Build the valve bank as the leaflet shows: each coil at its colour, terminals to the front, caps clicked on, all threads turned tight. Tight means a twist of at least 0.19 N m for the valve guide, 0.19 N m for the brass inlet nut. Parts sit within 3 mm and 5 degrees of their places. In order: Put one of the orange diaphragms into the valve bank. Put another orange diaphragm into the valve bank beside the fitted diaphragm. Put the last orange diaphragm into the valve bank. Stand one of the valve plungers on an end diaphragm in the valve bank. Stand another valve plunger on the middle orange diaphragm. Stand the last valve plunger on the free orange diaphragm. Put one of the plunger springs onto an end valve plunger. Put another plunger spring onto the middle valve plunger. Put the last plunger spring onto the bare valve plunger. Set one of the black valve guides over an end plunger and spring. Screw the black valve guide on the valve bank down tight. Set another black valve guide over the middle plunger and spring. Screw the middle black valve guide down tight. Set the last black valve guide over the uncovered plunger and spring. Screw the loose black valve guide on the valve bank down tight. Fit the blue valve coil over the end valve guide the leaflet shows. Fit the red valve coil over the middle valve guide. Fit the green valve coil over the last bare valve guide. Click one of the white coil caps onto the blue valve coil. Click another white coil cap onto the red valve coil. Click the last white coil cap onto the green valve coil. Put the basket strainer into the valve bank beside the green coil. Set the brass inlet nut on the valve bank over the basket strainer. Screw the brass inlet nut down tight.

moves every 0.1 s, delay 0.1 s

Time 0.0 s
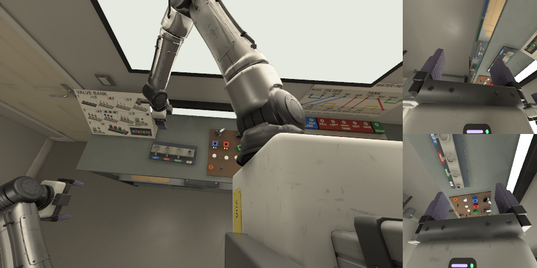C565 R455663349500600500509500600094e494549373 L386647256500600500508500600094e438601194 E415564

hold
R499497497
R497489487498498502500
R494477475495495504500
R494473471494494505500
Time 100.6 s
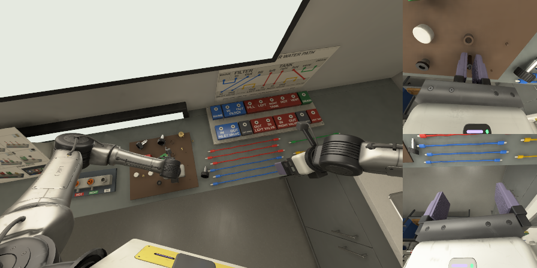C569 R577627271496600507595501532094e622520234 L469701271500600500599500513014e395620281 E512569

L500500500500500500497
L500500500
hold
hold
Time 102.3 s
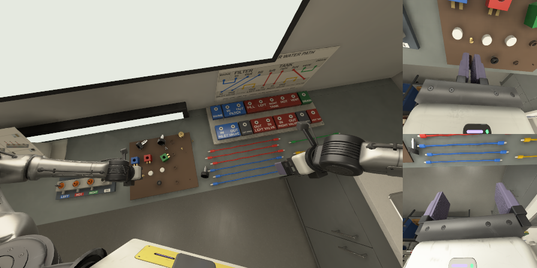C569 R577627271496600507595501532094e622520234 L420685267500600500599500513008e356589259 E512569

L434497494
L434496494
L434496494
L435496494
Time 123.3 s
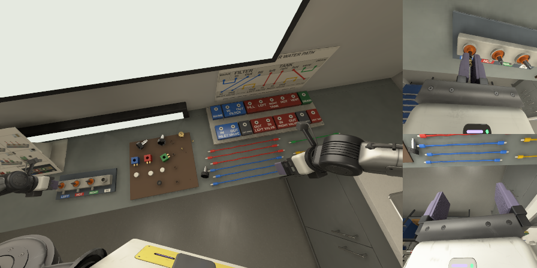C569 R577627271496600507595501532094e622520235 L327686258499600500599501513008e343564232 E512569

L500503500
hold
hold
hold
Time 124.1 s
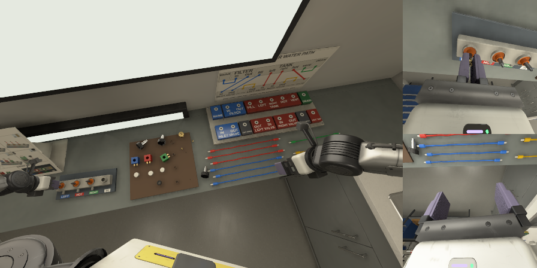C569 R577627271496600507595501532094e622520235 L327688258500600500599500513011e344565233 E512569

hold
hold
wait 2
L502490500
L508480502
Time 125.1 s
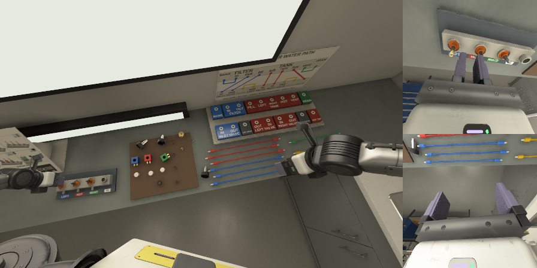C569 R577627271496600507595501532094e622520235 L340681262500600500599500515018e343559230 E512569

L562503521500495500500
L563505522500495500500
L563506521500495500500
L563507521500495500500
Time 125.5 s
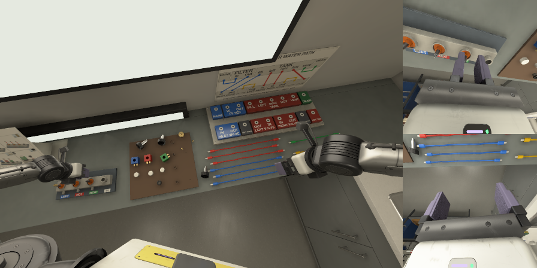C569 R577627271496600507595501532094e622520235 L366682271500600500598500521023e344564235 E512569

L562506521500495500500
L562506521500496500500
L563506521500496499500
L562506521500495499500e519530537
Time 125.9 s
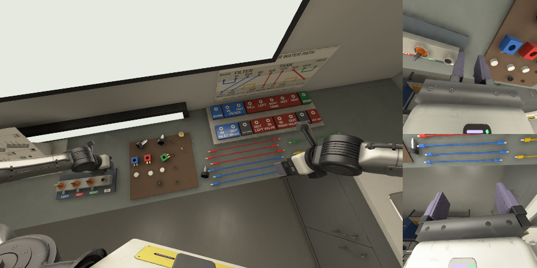C569 R577627271496600507595501532094e622520235 L392684279500600500596501527023e347575246 E512569

L562506521500495500500
L562506522500496500500
L563506520500496500500
L562506521500495500500
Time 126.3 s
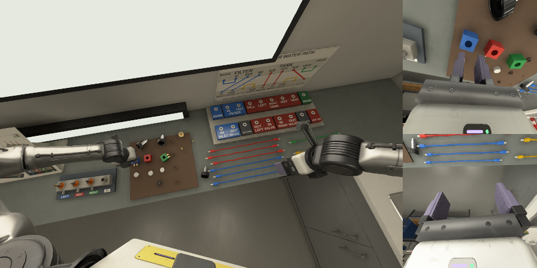C569 R577627271496600507595501532094e622520235 L417687287500600499594500534023e357588261 E512569

L563506522500495500500
L563506521500496500500e543528535
L562506520500496500500e546525533
L561506521501496500500e548524530
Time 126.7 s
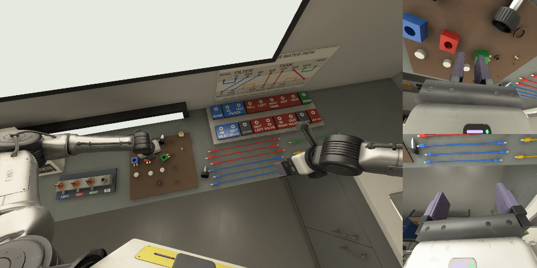C569 R577627271496600507595501532094e622520235 L440689295500600499592501539023e373601276 E512569

L560508521501496500500e549522526
L556509519500496499500
L543510514500497499500
L528511509
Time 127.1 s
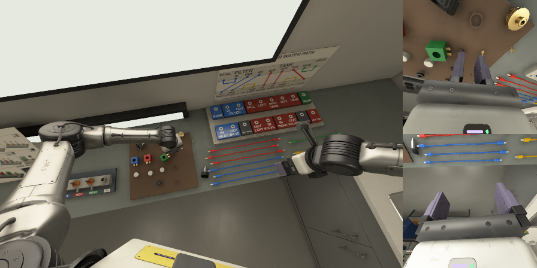C569 R577627271496600507595501532094e622520235 L467692304500600500589500545023e393610287 E512569

L514509504
L507505503
L503502502
hold
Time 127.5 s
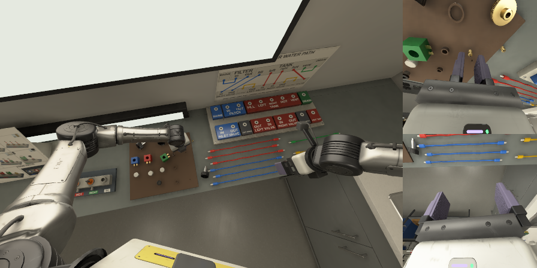C569 R577627271496600507595501532094e622520234 L473696306500600500589500546023e401614289 E512569

hold
hold
L499508499
L499517499
L500520499
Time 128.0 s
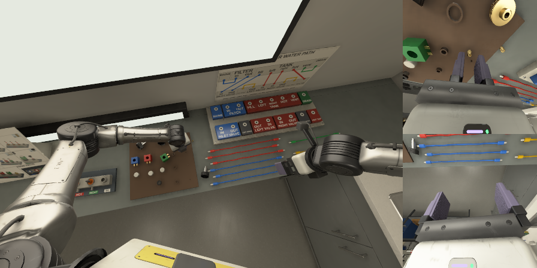C569 R577627271496600507595501532094e622520234 L474697306500600500589500546023e402615289 E512569

L500516500
L499508501
hold
hold
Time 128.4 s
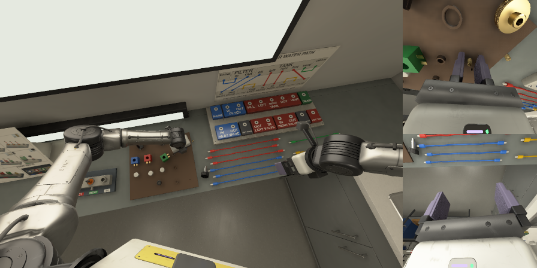C569 R577627271496600507595501532094e622520234 L473703306500600500589500546023e404618287 E512569

L500500500500499500497
hold
hold
hold
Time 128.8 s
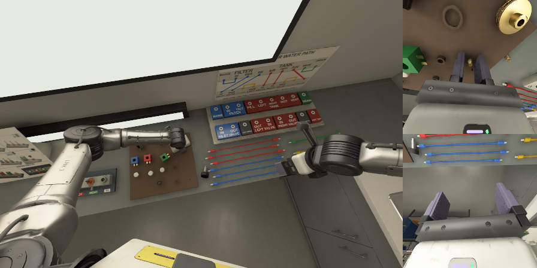C569 R577627271496600507595501532094e622520234 L473703306500600500589500546023e404618287 E512569

hold
L500500499500500500497
hold
L500500500500500500497
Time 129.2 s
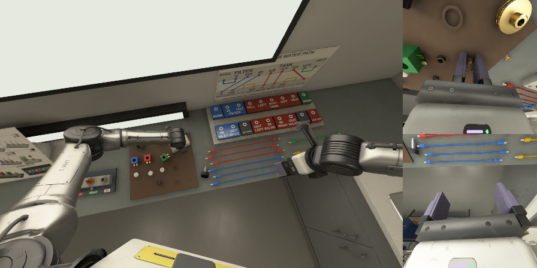C569 R577627271496600507595501532094e622520234 L473703306500600500589500546017e404618287 E512569

hold
L500500500500500500497
hold
L500500500500500500497
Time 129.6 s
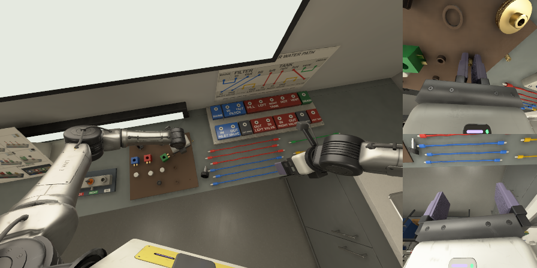C569 R577627271496600507595501532094e622520234 L473703306500600500589500546011e404618287 E512569

hold
hold
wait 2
L499489499e497492504
L495477498
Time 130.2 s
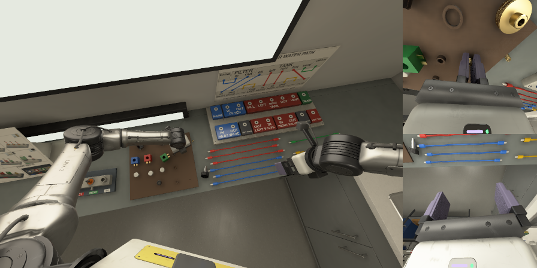C569 R577627271496600507595501532094e622520234 L473703306500600500589500546008e404618287 E512569

L480470494500502500500
L463471488500503501500
L449477481500504501500
L442483479500505500500
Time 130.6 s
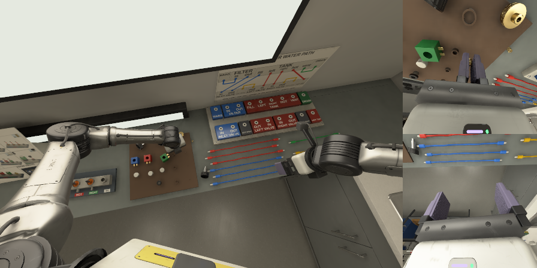C569 R577627271496600507595501532094e622520235 L466693303500600500590500544008e394611287 E512569

L439489477499505500500e448473474
L438492477499505500500e452471472
L438493478500505500500
L438494478500505500500
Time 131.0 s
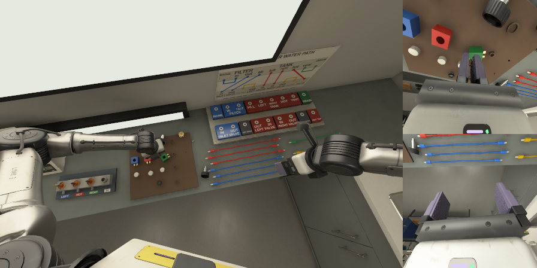C569 R577627271496600507595501532094e622520234 L445687296500600500592500539008e373600277 E512569

L438495477499505500500
L438494478500505500500
L438494478500505500500
L438494477500505501500
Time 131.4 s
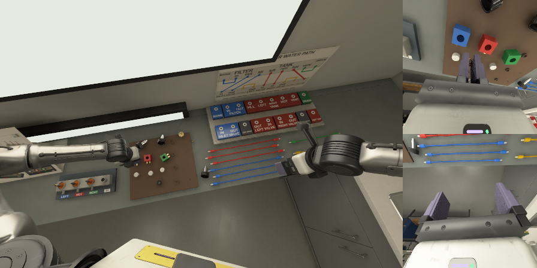C569 R577627271496600507595501532094e622520234 L416684286500600500595500531008e356588261 E512569

L439494477500505501500
L439494478500504500500
L438494478499504500500
L438494478499505500500
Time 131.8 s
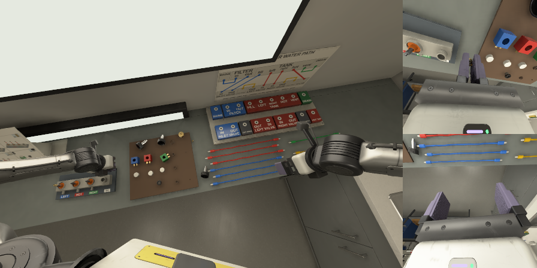C569 R577627271496600507595501532094e622520234 L390682276500600500597500525008e347574245 E512569

L439495478500505500500
L438496477500505500500
L440498478500505501500e497482481
L444501480500505500500e498488485
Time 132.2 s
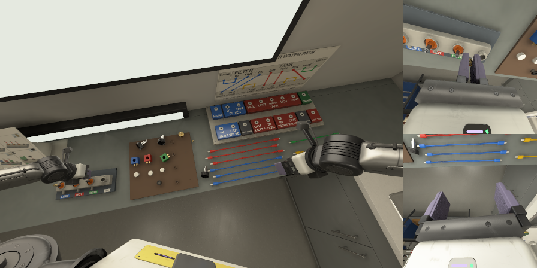C569 R577627271496600507595501532094e622520234 L365680267500600499598500518008e344562234 E512569

L459506486
L474509491
L488509496500501501500
L493506497
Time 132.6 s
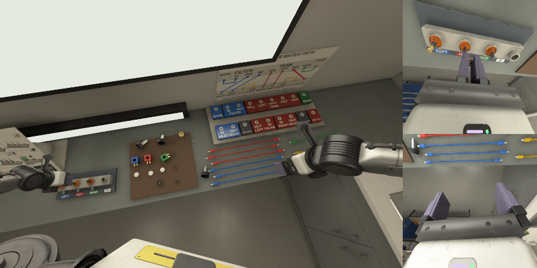C569 R577627271496600507595501532094e622520235 L347682261501600500599500514008e343560231 E512569

L496503499
hold
L500501500
hold
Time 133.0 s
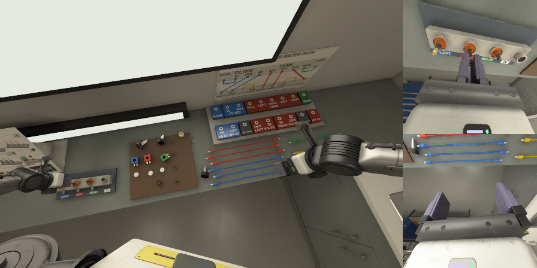C569 R577627271496600507595501532094e622520235 L345683260500600500599500513008e343561231 E512569

L500500500
hold
hold
L500502500
L500504500
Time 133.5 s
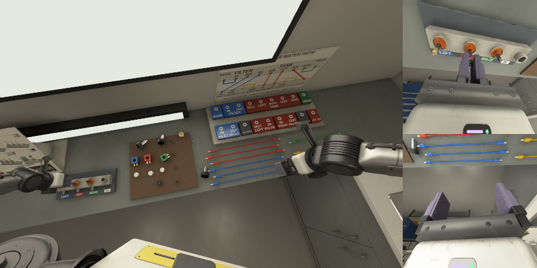C569 R577627271496600507595501532094e622520235 L345684260500600500599501513008e343561232 E512569

L501505499
L501505499
L500505500
L500506501
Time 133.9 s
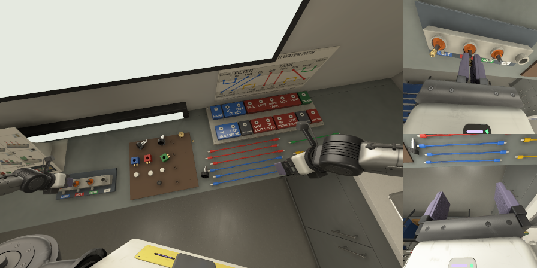C569 R577627271496600507595501532094e622520235 L345685260500600500599501513008e343562233 E512569

L500506500
L499505500
hold
hold
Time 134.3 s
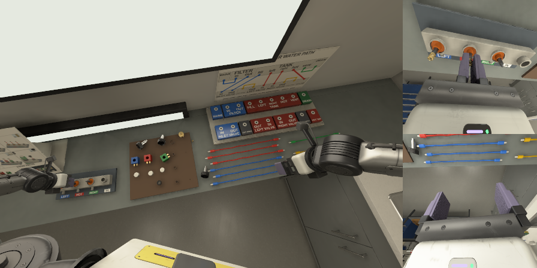C569 R577627271496600507595501532094e622520235 L344688260500600500599501513008e344564234 E512569

hold
L500500499500500499510
hold
L500500500500500500500
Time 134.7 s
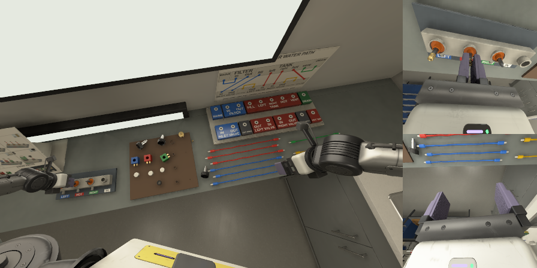C569 R577627271496600507595501532094e622520235 L344688260500600500599500513008e344564234 E512569

hold
hold
hold
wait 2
L503490501
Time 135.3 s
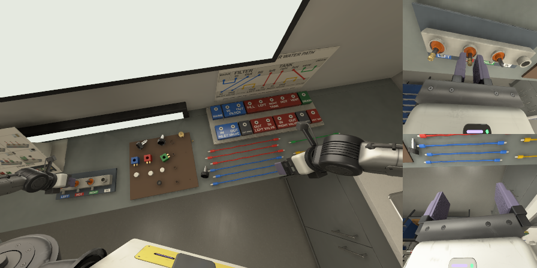C569 R577627271496600507595501532094e622520235 L345688260500600500599500513018e344564234 E512569

L508480503500501500500
L524480510501506500500
L543488518502512500500
L557496524502517500500
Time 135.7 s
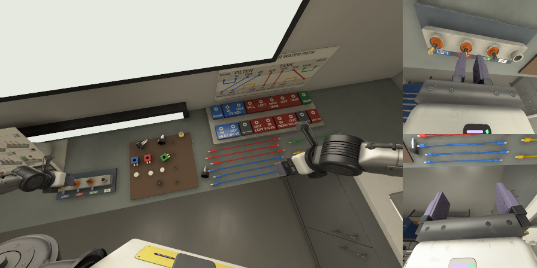C569 R577627271496600507595501532094e622520235 L347683261500600500599500512018e343560231 E512569

L561501526502519500503
L561504526503520500500
L562506526503520499500
L562507526503520499500
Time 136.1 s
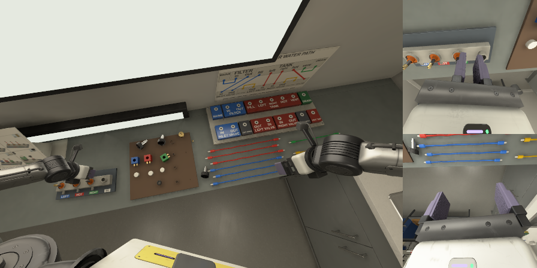C569 R577627271496600507595501532094e622520235 L373681272500600504599500484018e344566237 E512569

L562507527503520499503
L562507526502520499500
L562507525502520498500e519530537
L562506525502520498500
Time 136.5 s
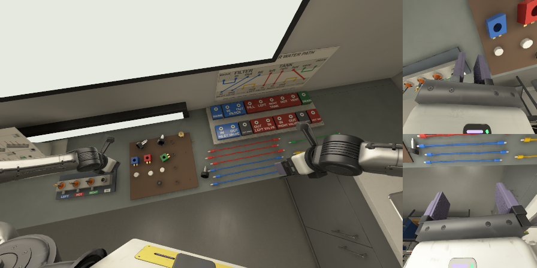C569 R577627271496600507595501532094e622520235 L398684282503600507590500457021e349579250 E512569

L562506526503520498500
L562507525502520498500
L562507525502520498500
L562506526502520498500
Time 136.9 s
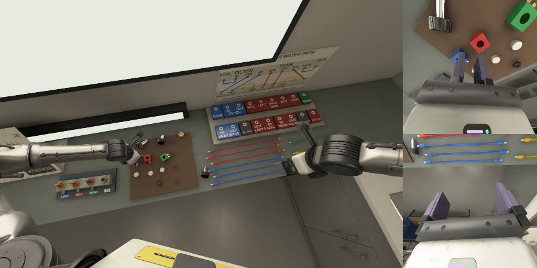C569 R577627271496600507595501532094e622520235 L424687293508599508574500433021e360591266 E512569

L562506525502520498500e542521538
L563506525502520498500e546517538
L562506525502520498500e548515535
L561507525501520497500e550513532
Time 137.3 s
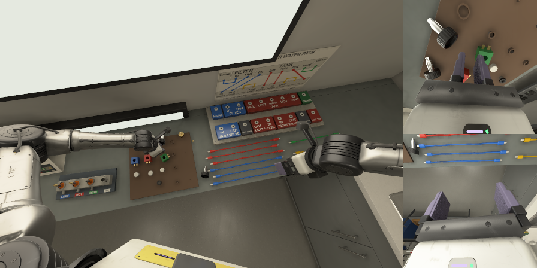C569 R577627271496600507595501532094e622520235 L447689302512599508555500416021e378600281 E512569

L561508524501520497500
L560508524501520497500
L556510521501518498500
L542510517500512498500
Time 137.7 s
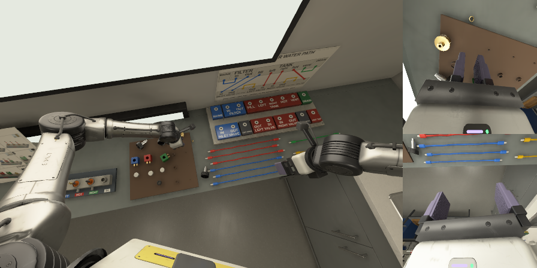C569 R577627271496600507595501532094e622520235 L476693313518598505525500403021e399605293 E512569

L528510511500506499500
L514508506
L508506502
L503502501
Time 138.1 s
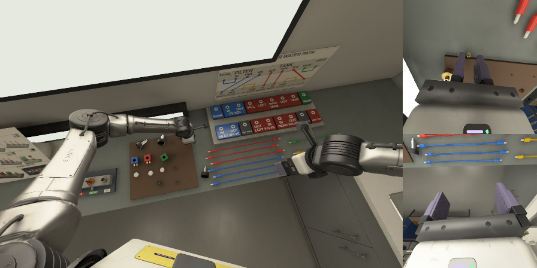C569 R577627271496600507595501532094e622520235 L489697318520598502513500401021e413609296 E512569

hold
hold
hold
L502509501
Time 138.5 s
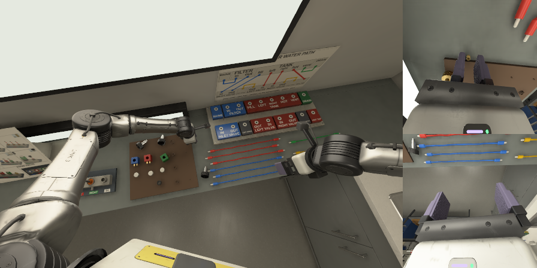C569 R577627271496600507595501532094e622520234 L490697318520598503513500401021e414609296 E512569

L504517501
L505520500
L503516500
L501509500
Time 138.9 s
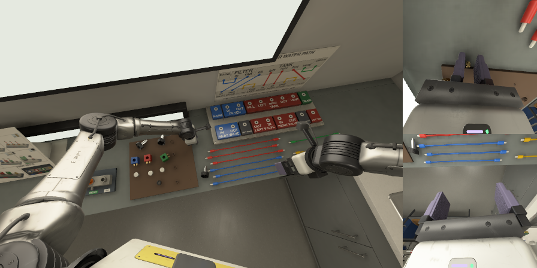C569 R577627271496600507595501532094e622520235 L491703318520598502513500401021e417613295 E512569

hold
hold
L500500500500501500497
hold
hold
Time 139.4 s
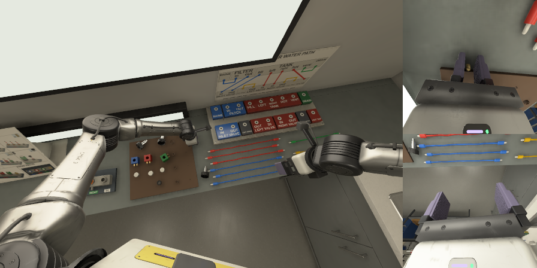C569 R577627271496600507595501532094e622520234 L492705318520598503513500401021e418614295 E512569

L500500500500500500497
hold
L500500500500500500497
hold
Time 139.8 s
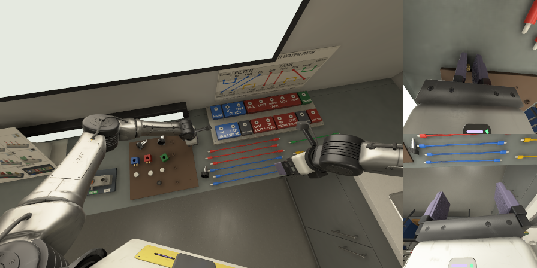C569 R577627271496600507595501532094e622520234 L492705318520598502512500401015e418614295 E512569

L500500500500500500497
hold
L500500500500500500497
hold
